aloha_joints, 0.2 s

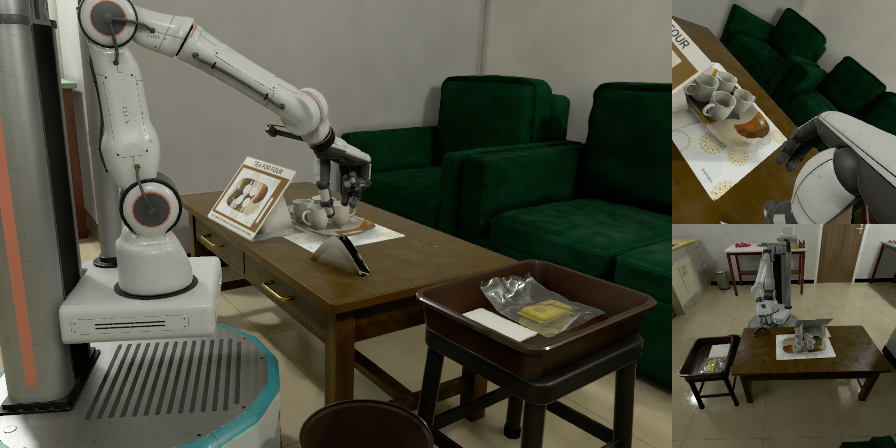R joints -11 -14 135 42 37 -83, 477 194 135, 9 9 -99, 69 72 13, 56, tips 21 28 177, 33 105 178, 9 106 178, -14 57 94, -30 55 84. Torso joints 65. Base. Camera 272 -1232 490, 13 95 -27, 99 -13 1
[-0.185, -0.247, 2.352, 0.731, 0.639, -1.452, 0.41, 0.021, 0.028, 0.177, 0.033, 0.105, 0.178, 0.009, 0.106, 0.178, -0.014, 0.057, 0.094, -0.030, 0.055, 0.084, 0.065, 0.000, 0.000, 0.000]

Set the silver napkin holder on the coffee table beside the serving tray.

[-0.071, -0.291, 2.353, 0.509, 0.720, -1.309, 0.41, 0.021, 0.028, 0.177, 0.033, 0.105, 0.178, 0.009, 0.106, 0.178, -0.014, 0.057, 0.093, -0.030, 0.055, 0.084, 0.065, 0.000, 0.000, 0.000]
